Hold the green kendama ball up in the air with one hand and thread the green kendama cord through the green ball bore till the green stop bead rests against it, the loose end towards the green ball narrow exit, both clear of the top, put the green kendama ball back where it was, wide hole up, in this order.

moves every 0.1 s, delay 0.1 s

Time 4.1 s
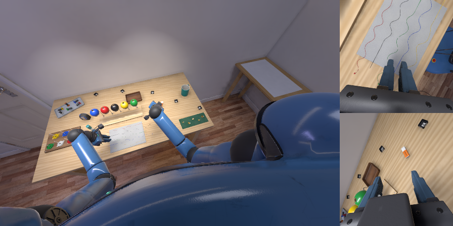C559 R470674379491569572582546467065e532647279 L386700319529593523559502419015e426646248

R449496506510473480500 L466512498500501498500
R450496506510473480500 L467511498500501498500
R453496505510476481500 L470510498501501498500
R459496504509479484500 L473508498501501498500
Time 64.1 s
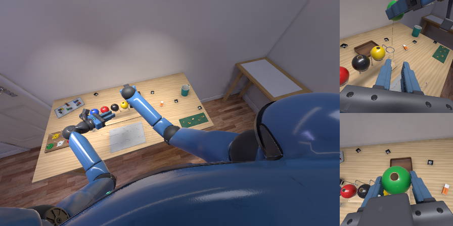C559 R424650392466564569590500544058e503629301 L403658349552541575582500443024e427646248

R501536499499508499500
R501535500499507499500
R500531499499504500500
R500527499
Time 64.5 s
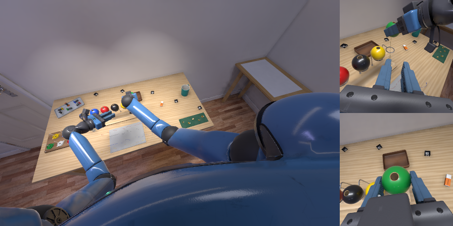C559 R424666392475565572594499533058e501629300 L403658349552541575582500443024e427646248

R501525499
R501524500
R500522500
R500519500
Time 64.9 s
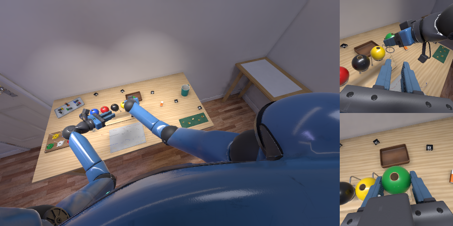C559 R424677392475566571595500533058e501628301 L403658349552541575582500443024e427646248

R500515499
R500511499
R500507499
R500504500
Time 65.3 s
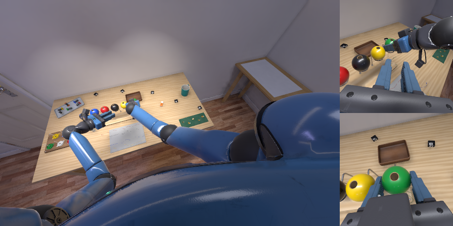C559 R424684392475566571595500533058e499627301 L403658349552541575582500443024e427646248

hold
hold
hold
hold
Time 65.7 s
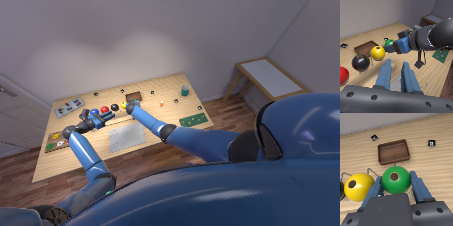C559 R424684392475566571594500533058e499626302 L403658349552541575582500443024e427646248

hold
hold
R500500500500500500510
R500500500500500500506
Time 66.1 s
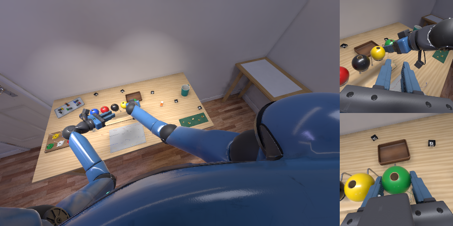C559 R424684392475566571594500533058e499626302 L403658349552541575582500443024e427646248

hold
hold
hold
hold
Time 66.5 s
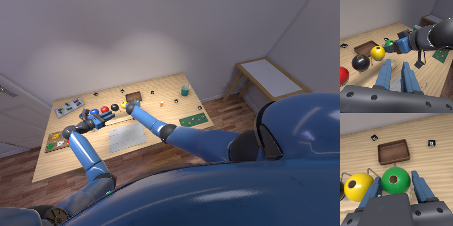C559 R424684392475566571594500533064e499626302 L403658349552541575582500443024e427646248

hold
hold
hold
R502496496
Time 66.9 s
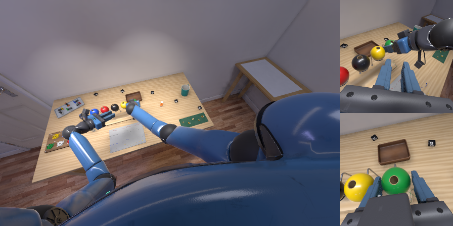C559 R424684392475566571594500533064e499626302 L403658349552541575582500443024e427646248

R503492491
R504489487
R506485483
R508479478
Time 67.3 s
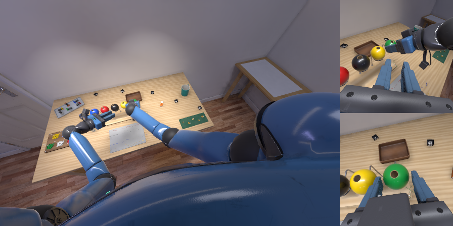C559 R426681388475566571594500533064e502630298 L403658349552541575582500443024e427646248

R509474473
R509473471
R509475473
R507481479
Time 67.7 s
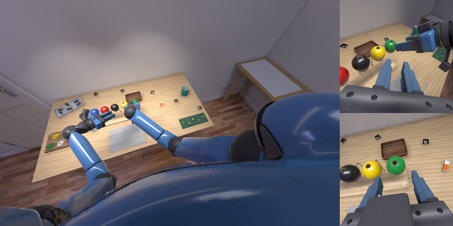C559 R430670376475566571594500533064e509637290 L403658349552541575582500443024e427646248

R505487486
R502493493
hold
hold
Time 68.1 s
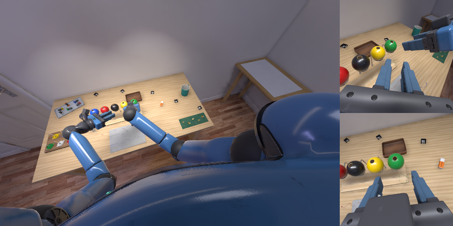C559 R432665371475566571594500533064e512640286 L403658349552541575582500443024e427646248

hold
hold
hold
hold
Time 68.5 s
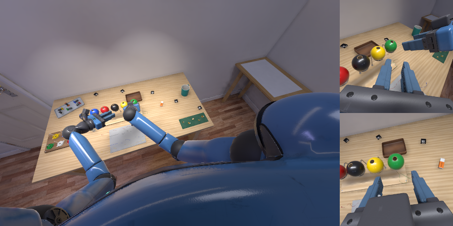C559 R432665371475566571594500533064e512640286 L403658349552541575582500443024e427646248

hold
hold
hold
hold
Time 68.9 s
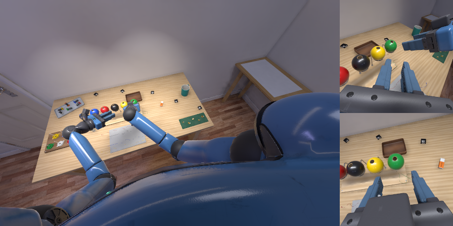C559 R432665371475566571594500533064e512640286 L403658349552541575582500443024e427646248

done
